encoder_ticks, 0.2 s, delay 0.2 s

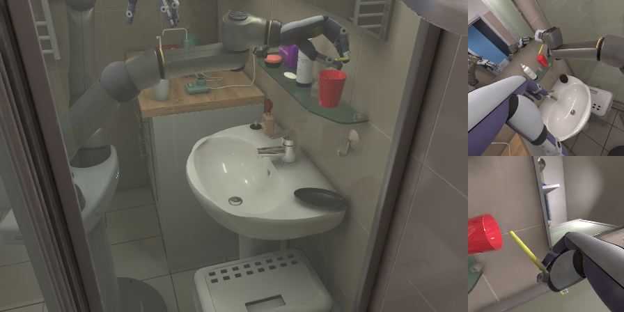R joints -17 43 51 -96 27 39, 798 -203 447, 71 -48 -52, 70 40 59, 5, tips 17 39 137, 23 60 138, 6 60 138, -13 60 133. L joints -67 9 71 -38 93 46, 318 44 474, 0 0 -100, -98 18 0, 106, tips 17 12 136, 28 -115 137, 5 -116 138, -18 -116 134. Camera 553 -1128 750, 0 85 -52, 100 0 1
1849,2538,2623,956,2350,2492,5,17,39,137,23,60,138,6,60,138,-13,60,133,1282,2155,2858,1617,3112,2571,106,17,12,136,28,-115,137,5,-116,138,-18,-116,134

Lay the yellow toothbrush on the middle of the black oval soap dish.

1866,2459,2728,1010,2323,2540,0,16,53,132,23,54,135,5,56,136,-13,58,133,1282,2155,2858,1617,3112,2571,106,17,12,136,28,-115,137,5,-116,138,-18,-116,134
